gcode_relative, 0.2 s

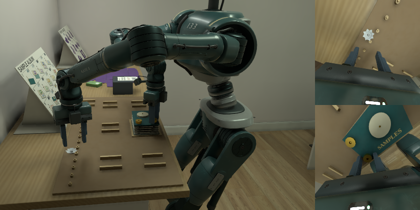R 243 46 74, 0 0 -100, -52 -85 0, 33. L 529 198 74, 0 0 -100, -95 -32 0, 50. Base. Camera 414 1057 527, -17 -92 -36, -99 17 3

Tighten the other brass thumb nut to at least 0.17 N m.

T1 G91 G1 X0.0 Y0.9 Z-0.3 A0.0 B-0.1 C23.9 S33.3
